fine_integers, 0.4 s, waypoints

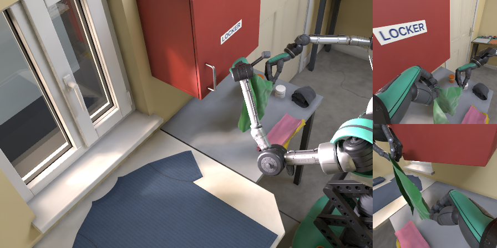R 544 -87 983, -29 67 -68, 91 42 2, 0, tips 15 41 125, 21 52 126, 4 47 125, -12 47 122, -27 49 109. L 556 71 1131, -12 -50 -86, -88 46 -15, 0, tips 15 -42 122, 21 -55 125, 4 -56 124, -12 -52 122, -28 -54 109. Base. Camera -88 1105 2169, 48 -48 -73, -77 -63 -9
54438,-8659,98261,-12875,-20261,-5788,0,1520,4106,12530,2096,5174,12605,441,4673,12517,-1238,4659,12160,-2715,4927,10945,55559,7145,113110,13615,-23591,5417,0,1469,-4230,12193,2104,-5518,12475,399,-5587,12392,-1244,-5219,12156,-2805,-5376,10941,0,0,0

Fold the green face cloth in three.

55268,-10725,101940,-15542,-21782,-4794,0,1639,5433,12086,2087,4334,12312,420,4400,12395,-1238,4653,12161,-2708,4924,10945,55880,8642,111912,15136,-21738,6068,0,1641,-4475,12099,2079,-5273,12303,398,-5571,12383,-1245,-5214,12158,-2799,-5373,10942,-20,-1,0
